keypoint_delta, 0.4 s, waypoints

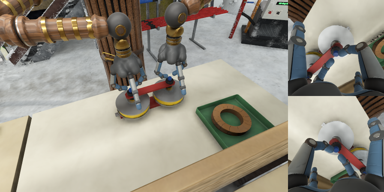R -92 463 493, 0 100 0, 94 0 35, 23, tips 0 -22 162, 127 0 171, 0 21 162, -128 0 171. L 104 464 568, 0 100 0, 94 0 35, 25, tips 0 23 162, 127 0 172, 0 -21 162, -130 0 170. Base. Camera 627, -4 73 69, 100 6 0

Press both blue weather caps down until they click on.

R492419500479500492519501507t500489500i518500487m500511500r483500488 L507419504518499509480499494t500510501i512500491m500489500r485500489 B500500500
